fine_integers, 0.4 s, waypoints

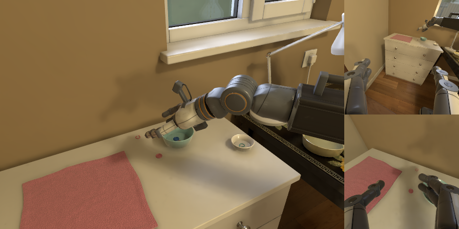R 532 -841 155, 46 -69 -56, -83 -55 0, 72, tips 0 -45 145, 12 44 147, -12 44 147. L 592 27 172, 20 -94 -27, -97 -23 9, 126, tips 0 75 145, 12 -74 147, -12 -74 147. Camera 727 -340 515, -36 -77 -52, -89 44 -4
53203,-84148,15528,21448,-11578,11497,7183,0,-4532,14537,1151,4361,14670,-1152,4361,14670,59233,2714,17201,16259,-11948,11407,12610,0,7516,14543,1151,-7410,14652,-1152,-7410,14652

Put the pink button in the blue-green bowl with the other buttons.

53215,-84128,11281,21450,-11581,11494,7226,0,-4516,14493,1151,4354,14666,-1152,4354,14666,59262,2726,12984,16256,-11954,11410,12610,0,7516,14543,1152,-7410,14652,-1151,-7410,14652
